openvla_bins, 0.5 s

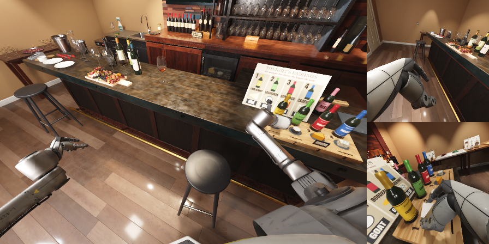R 569 -12 818, 37 -5 93, 88 32 -34, 27, tips 13 19 134, 16 79 135, 6 47 77, -11 44 69. L -513 104 679, 30 6 95, 90 31 -31, 29, tips 13 -19 134, 17 -83 136, 7 -47 80, -11 -44 72. Base. Head -18 44. Camera 633, 0 -72 -69

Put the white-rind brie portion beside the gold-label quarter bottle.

129 143 141 125 121 121 60 128 128 128 128 128 128 128 128 128 128 128 128 128 128 128 128 128 128 73 128 128 128 128 128 128 128 128 128 128 128 128 128 128 128 128 128
